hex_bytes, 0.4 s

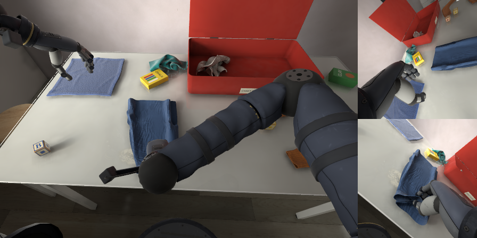R -67 505 216, 0 100 0, -13 0 99, 0, tips 17 47 121, 21 60 126, 3 54 124, -12 52 122, -28 54 110. L -318 338 452, 0 100 0, -77 0 -64, 50, tips 15 -15 124, 21 -79 125, 4 -79 125, -13 -80 122, -28 -82 109. Base. Head 6 52. Camera 531, 0 79 61, 100 0 0

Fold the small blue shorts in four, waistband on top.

7FC85568281C8067FFFFF80180C7F78008008007FF7F37F88007F48018017F48008008008008008008007BB800800800800800800800800800800800800800800800800800800800800
